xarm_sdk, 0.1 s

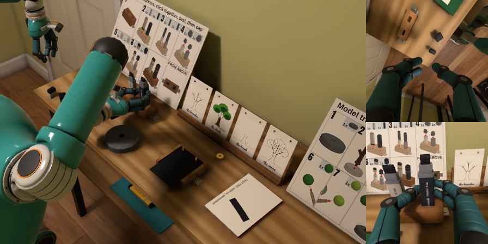R 560 25 84, 99 2 -14, 2 -100 1, 20, tips 0 -19 144, 12 19 146, -12 19 146. L 397 325 164, 1 0 -100, -87 -49 -1, 19, tips 0 19 146, 12 -17 147, -12 -17 146. Base. Camera -109 -860 980, 51 53 -68, 72 -69 1
right.set_servo_cartesian([560.3, 25.2, 84.2, 177.0, -82.2, 4.0])
right.set_gripper_position(138)
right.move_thumb(0.0, -18.6, 144.3)
right.move_index(11.5, 18.9, 146.1)
right.move_middle(-11.5, 19.1, 146.2)
left.set_servo_cartesian([396.6, 325.0, 164.4, -179.6, -0.5, -60.8])
left.set_gripper_position(127)
left.move_thumb(0.0, 18.6, 145.7)
left.move_index(11.5, -17.3, 146.5)
left.move_middle(-11.5, -17.3, 146.4)
base.move(0.0, 0.0, 0.0)

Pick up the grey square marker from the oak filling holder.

right.set_servo_cartesian([560.3, 25.1, 105.8, 176.7, -82.2, 4.2])
right.set_gripper_position(38)
right.move_thumb(0.0, 9.4, 129.3)
right.move_index(11.5, -5.2, 136.1)
right.move_middle(-11.5, -4.9, 136.2)
left.set_servo_cartesian([396.6, 325.2, 163.8, -179.6, -0.5, -60.8])
left.set_gripper_position(126)
left.move_thumb(0.0, 18.7, 145.9)
left.move_index(11.5, -17.4, 146.4)
left.move_middle(-11.5, -17.0, 146.5)
